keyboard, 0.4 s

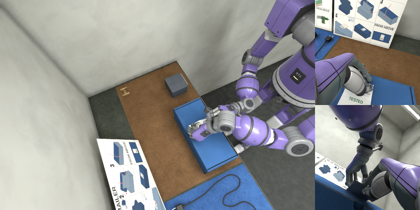R 181 868 329, -84 42 -35, -41 -91 -10, 0, tips 15 40 124, 21 50 125, 4 52 125, -12 47 120. L 86 873 308, -26 77 59, 58 -36 73, 5, tips 15 -37 124, 21 -57 125, 4 -58 125, -12 -56 120. Base. Camera 1020, -9 89 45, 99 10 0

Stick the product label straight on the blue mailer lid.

L> ring 0 -1 1
